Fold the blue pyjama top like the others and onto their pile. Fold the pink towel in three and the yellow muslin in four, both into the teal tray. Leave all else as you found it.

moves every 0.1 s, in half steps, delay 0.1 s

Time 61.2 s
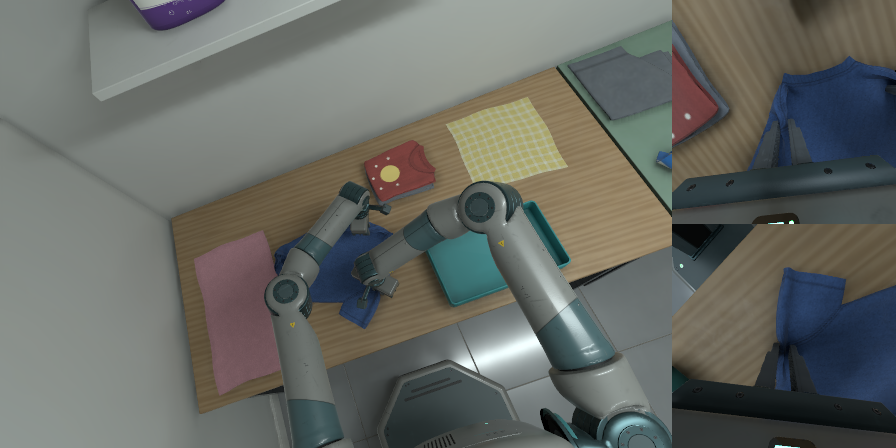C566 R475802313499600500414499551018e542683326 L466800364500600500493500400016e431710289

hold
R504502498498500498494 L500498498500500500496
hold
hold
R504502496500500500500
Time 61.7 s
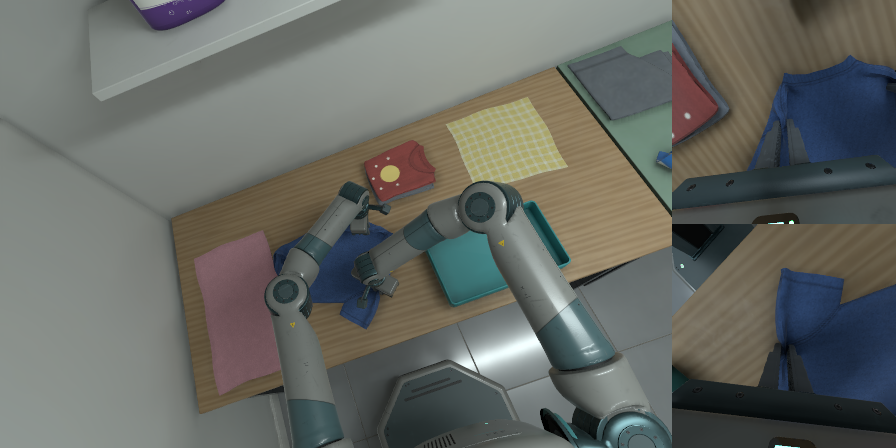C566 R475802313500600500414500551012e542683326 L466800364500600500493500400012e431711289

hold
R504502498500500500494 L502498496500500500494
R504502498500500498494 L502498496500500500494
L500498498500500500495
L500498498
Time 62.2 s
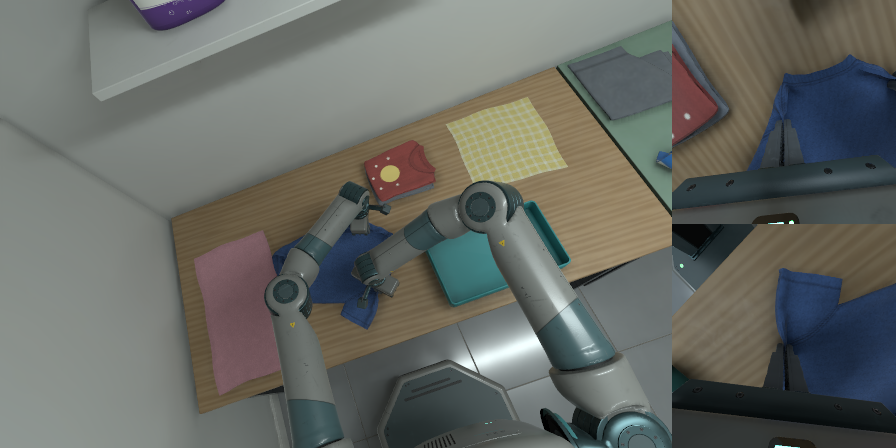C566 R475802313499600500414499550004e542683326 L466800364501600500493500400002e430711289

hold
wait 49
R504482496500496500500 L500478504500498500500
R504460496500492500500 L500456510500496500500
R504442496500490500500 L500440516500494500500
R504432496500488500500 L499434518500494502500e524466513
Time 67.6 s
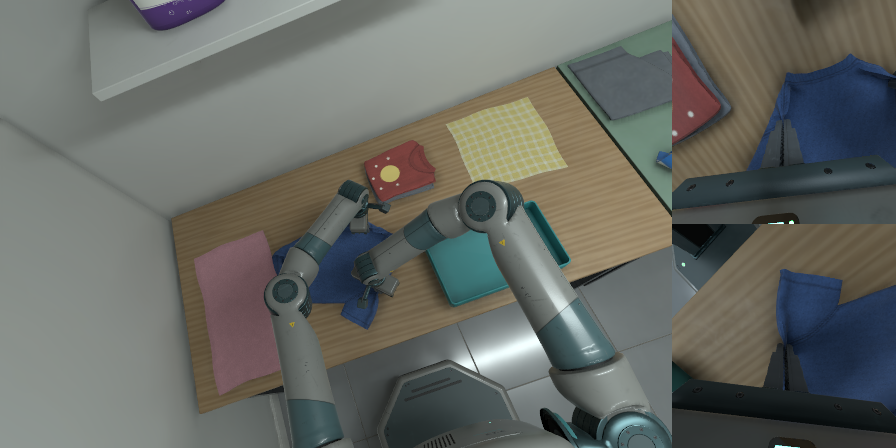C566 R475799313500600500412500548004e543679326 L466797365501600500495500400002e431708289

R504430496500488500500 L499434518500494502500e526466513
R504434496500488500500 L499434518500494500500e524466511
R504452496 L500452512
R502472498
hold
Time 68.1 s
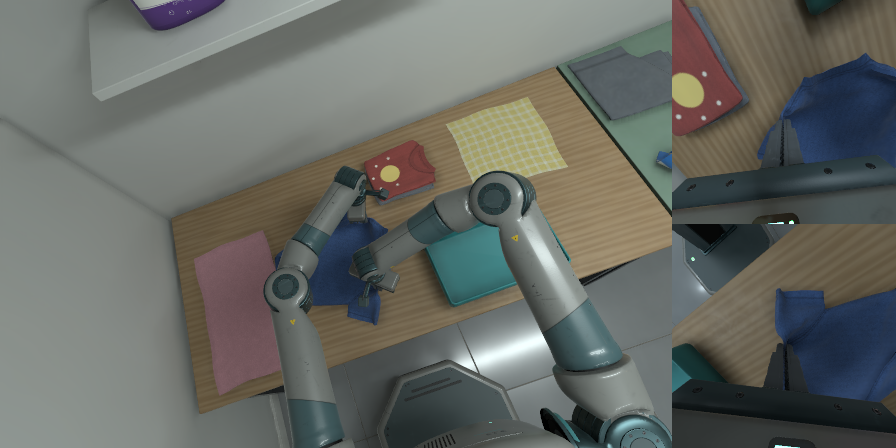C566 R476787313499600500409499542004e546672325 L465785369501600500498500400002e433702291

hold
hold
hold
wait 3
R494474492500488502500 L480474489500496500500
R486448488500478504500 L460450483502492498500
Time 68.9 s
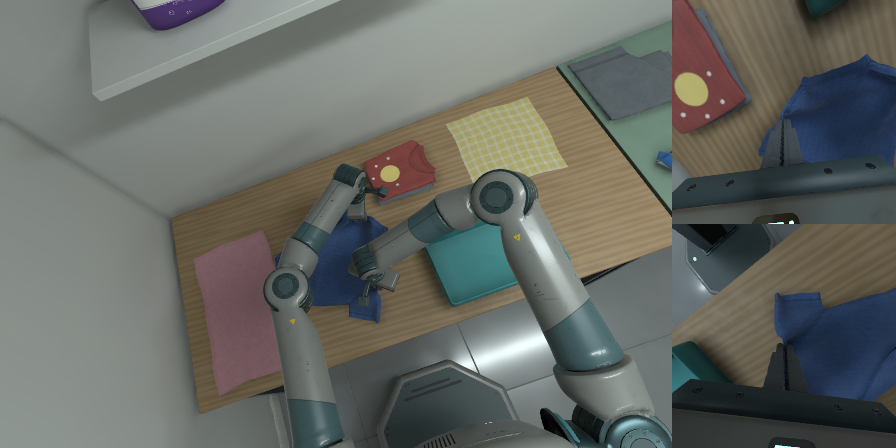C566 R476786313499600500409499541004e546671325 L465785369501600500499500400002e433701290

R480426483500470504500 L445428478502490496500
R481420481500468504500 L441420474502490494500
R483418481498466506500 L443420472500490494500
R486420484498466506500 L443422472500490494500
R490420484498466506500 L447424474500490494500e447458470
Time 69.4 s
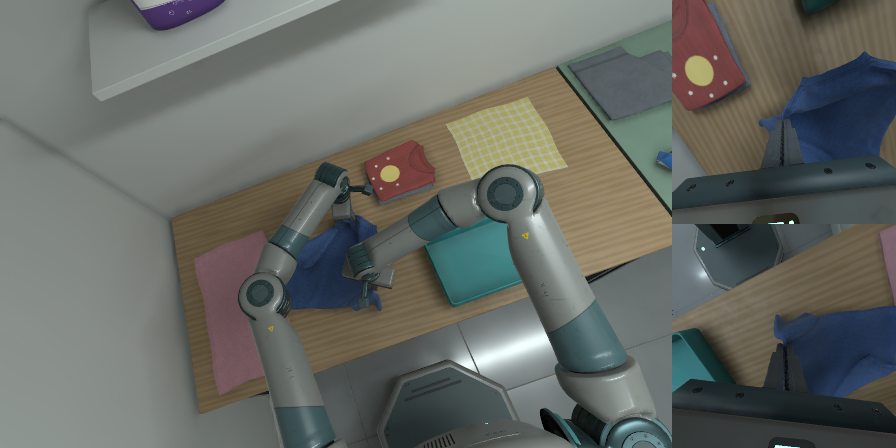C566 R472772310496600499403497522004e549664324 L455771365503600502505502400002e418693285

R492422484500466506500 L449424475500488494500
R494422484500466506500 L451424475500488494500
R498422486500466506500e524468497 L453424473500490494500
R502424486500464506500 L455424471500492494500
R506424488502460506500 L457424469500494494500
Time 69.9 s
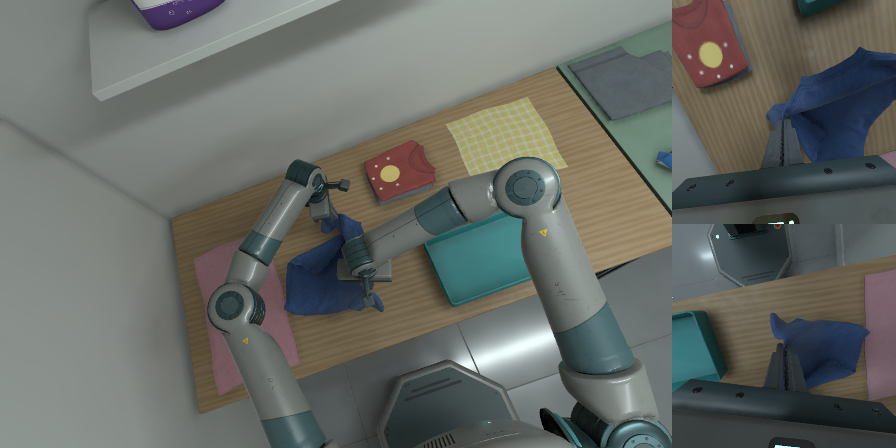C566 R471757307493600498400492499004e554657323 L444757360507600503512502401002e407685278

R512424488502456506500 L459424465500494496500
R516422490504456506500 L461422461500494496500
R520422493504456506500 L463420455500494496500
R522422493504456506500 L465422451500496496500
R524424493504456506500 L467422447500496496500e459464457
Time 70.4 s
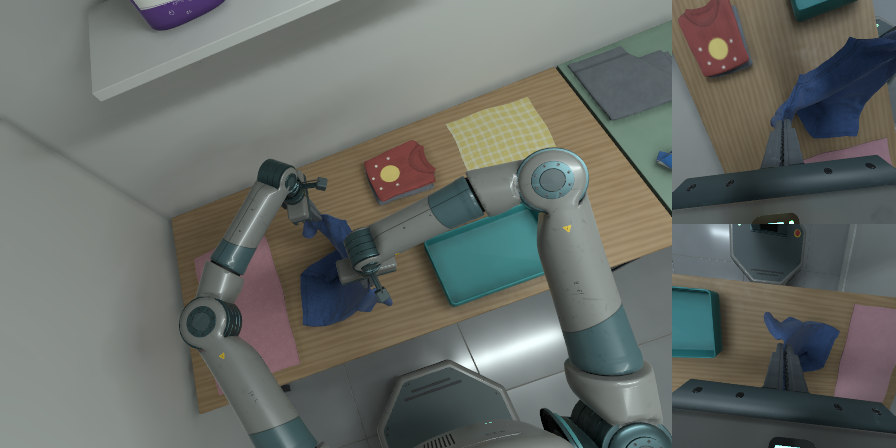C566 R473742305489599497405489470004e562652323 L436742353510599504516502401002e398678270

R526424493504456504500 L472424443500496496500e461464457
R528428495504456504500 L476426441500496496500e461466453
R528430493504454506500 L478430439500496496500e461470451
R530434493504454506500 L482432437500496494500
R530438491504456506500 L486436438500494494500
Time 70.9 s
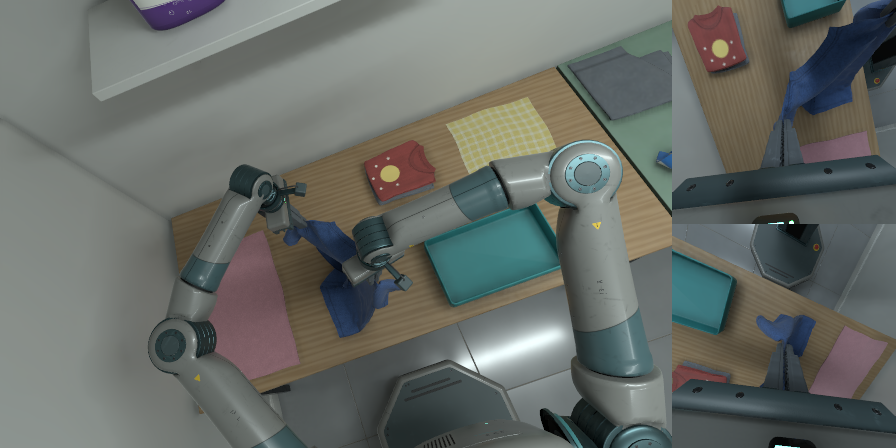C566 R478727304486599496420486442004e571648322 L430727342513599505519503402002e389671259

R530444491504456506500 L492442438
R528448489504456506500 L496448438498496496500
R528454489506458504500 L502452438498496496500
R526456487506460504500 L506456436498496496500
R526460485506462504500 L508460432500496496500
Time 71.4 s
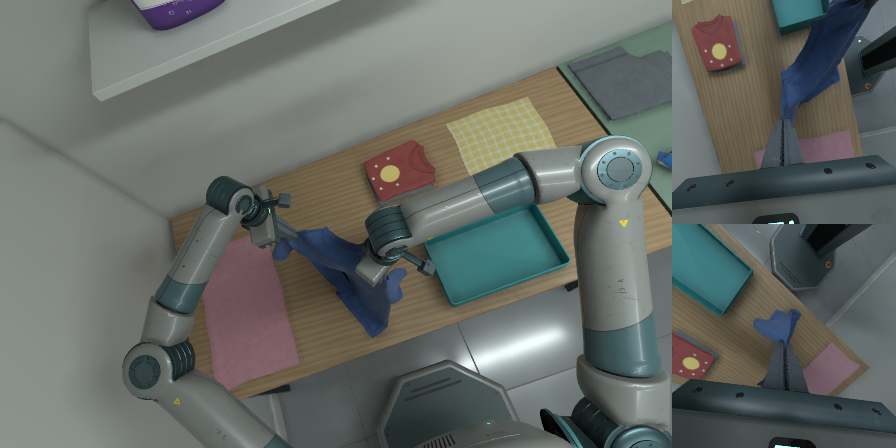C566 R483717303483598495441486420004e578647322 L428717330516599505522502402002e382667250

R524460483506462506500 L510460430500496496500e473486453
R527462481506462506500 L512462426500496496500e475484453
R529462479506462506500 L514462422500496496500e475484451
R529464477506462504500 L518464418e475488449
R529466477506462504500 L518464414498498496500e475490449
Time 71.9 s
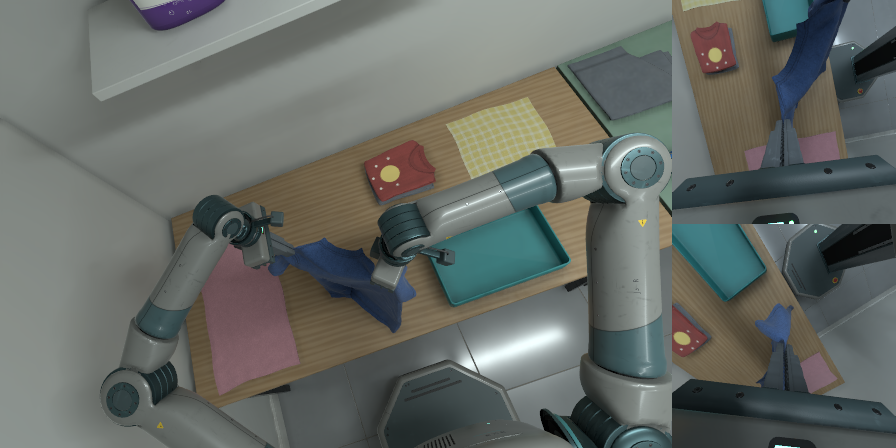C566 R488709299481598494465488407004e584646322 L430709316518598507525502403002e376664239

R529468475508462504500 L521466411498498496500e475492447
R529468473508462506500 L521468407498496496500e476494445
R529470473506464506500 L525470403498496496500e478494445
R531472471506464506500 L525472401498496496500e478496443
R531474469506462506500 L529474397498498496500e478496441
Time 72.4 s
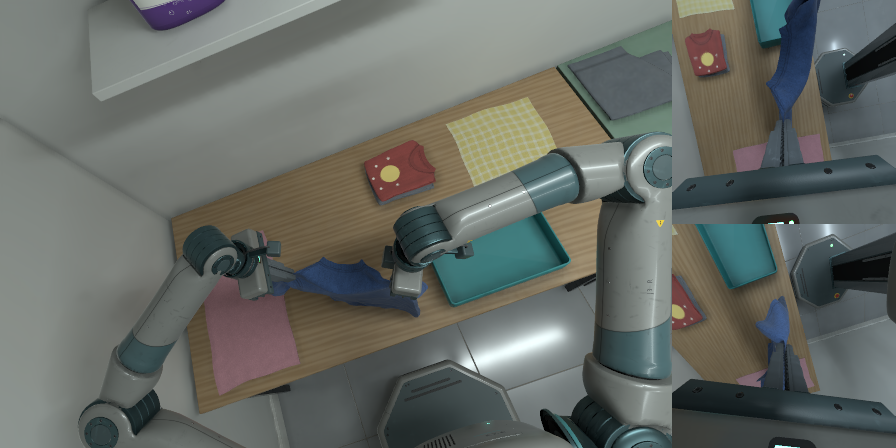C566 R493703294479598494490492401004e589646321 L434703298520598507527502404002e371662227

R531478469506462506500 L531478395498498496500e480496439
R531480469506462504500 L531482393498498496500
R531484467506462504500e522504499 L533484389500496496500
R531486465508462504500e520504501 L535486387500496496500
R529490465506464506500e520506501 L535488391498496496500
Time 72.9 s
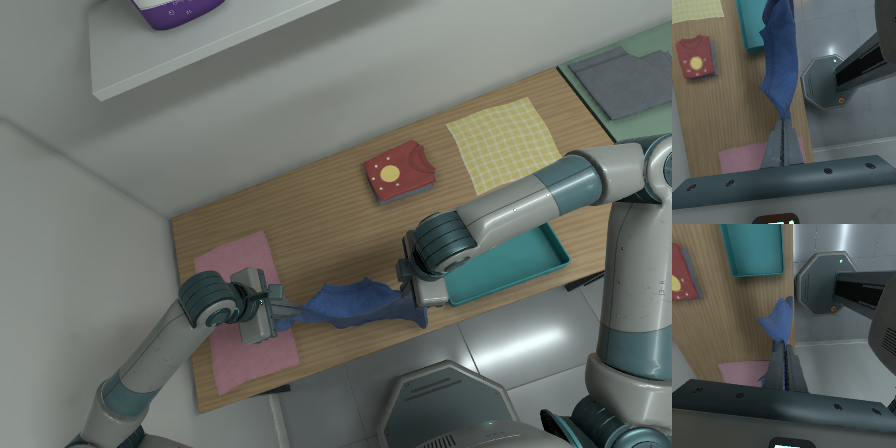C566 R498700288477597493517496401004e594647321 L439699278522597508529502404002e367662214

R523492475504474504500e514508502 L528492419498498496500
R514496486502486502500
hold
hold
hold
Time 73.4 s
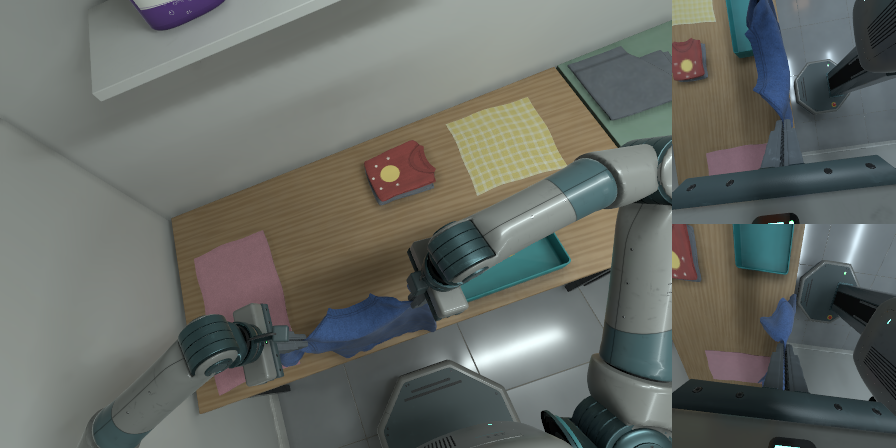C566 R501698285476597492530500405004e596647321 L443699266524597508530500405002e366662209

hold
hold
hold
R504498498 L504498498
R504498496 L504498498
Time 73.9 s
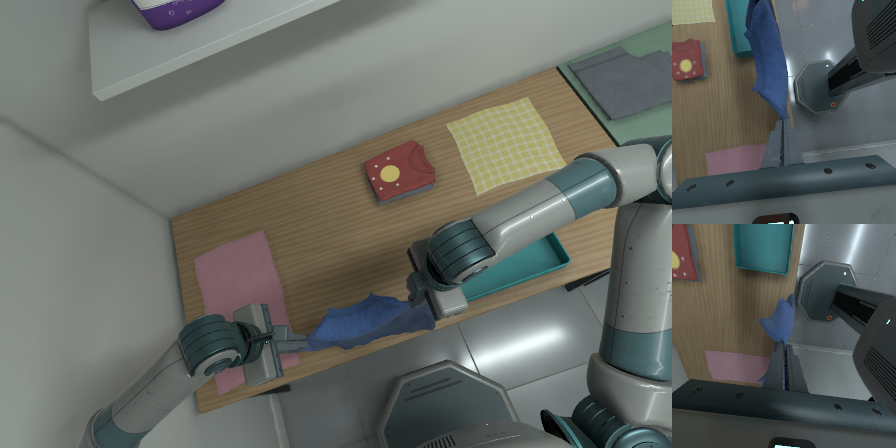C566 R502698285476597492530499405004e596647321 L443699265524597508530500405002e365662209

hold
hold
hold
L504498498
hold
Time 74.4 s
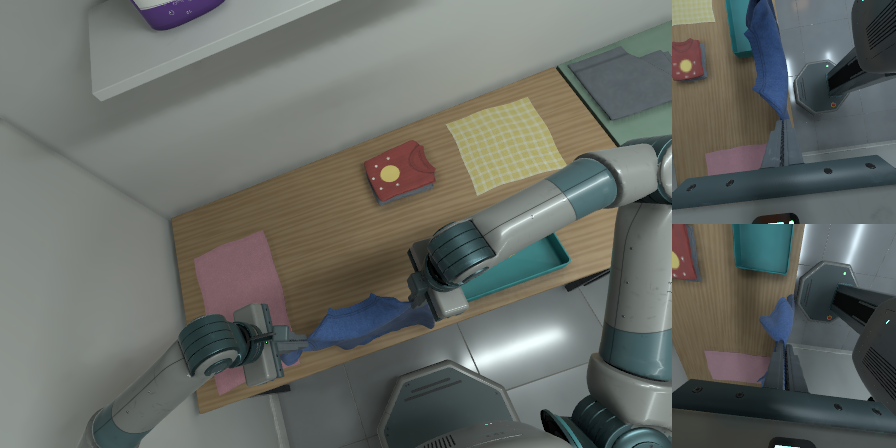C566 R502698284476597492530499405004e596647321 L443699265524597508530500405002e366661209

hold
hold
hold
hold
hold
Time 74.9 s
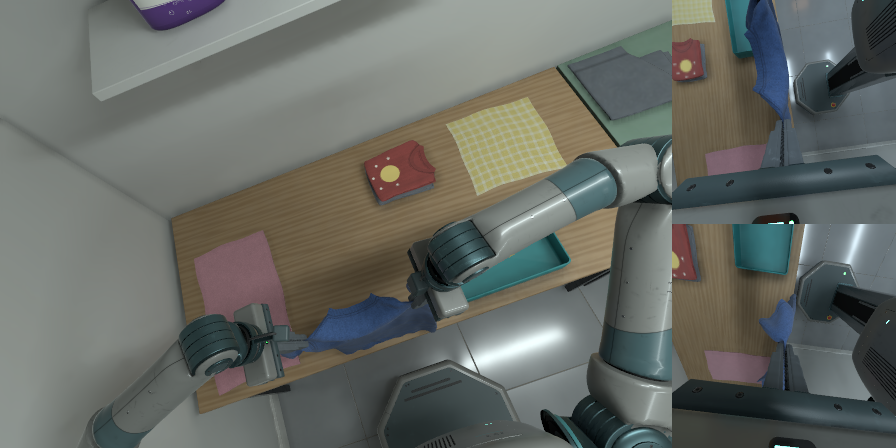C566 R502698284476597492530499405004e596647321 L443699265524597508530500405002e366661209

hold
hold
hold
hold
hold
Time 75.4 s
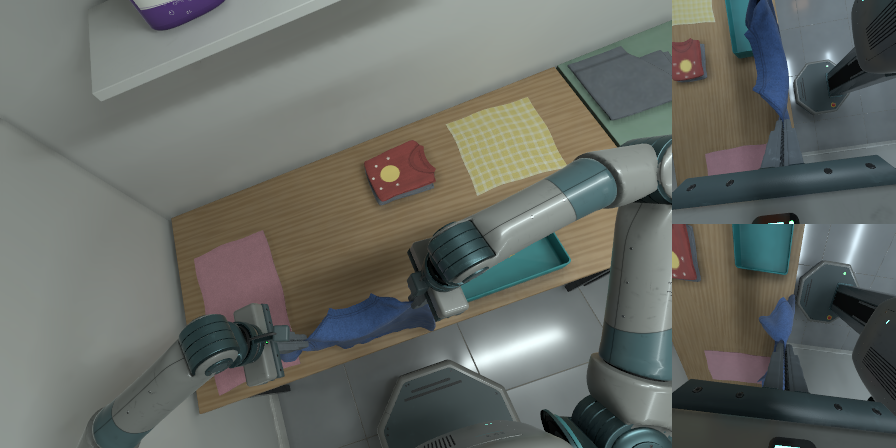C566 R502698284476597492530499405004e596647321 L443699265524597508530500405002e366661209

hold
hold
hold
hold
hold
